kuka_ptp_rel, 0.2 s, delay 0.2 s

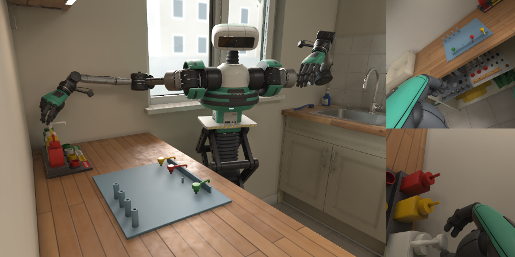R joints 102 133 -87 71 104 -51 -65, 91 -855 180, 1 -46 -89, 97 -20 11, 28, tips 12 26 124, 25 69 125, 6 68 125, -10 43 56, -22 42 51. L joints 107 91 -64 129 128 -84 -15, 298 236 338, 0 0 -100, -46 89 0, 96, tips 15 12 123, 21 -106 124, 4 -106 125, -13 -107 122, -28 -104 102. Torso joints 299. Base. Camera 1295 -510 438, -94 23 -26, 23 97 0

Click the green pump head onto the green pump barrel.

R: PTP_REL {A1 -3.24, A2 1.05, A3 0.43, A4 8.67, A5 -3.71, A6 2.77, A7 10.51}
R: GRIP(41.3)
R: SET_index({index_x 0.0, index_y -1.6, index_z 1.0})
R: SET_middle({middle_x 1.0, middle_y -0.3, middle_z 0.0})
R: SET_ring({ring_x 0.0, ring_y -2.4, ring_z 2.6})
R: SET_little({little_x 0.9, little_y -1.3, little_z 3.0})
L: PTP_REL {A1 0.06, A2 -0.02, A3 0.06, A4 0.10, A5 0.02, A6 -0.01, A7 0.14}
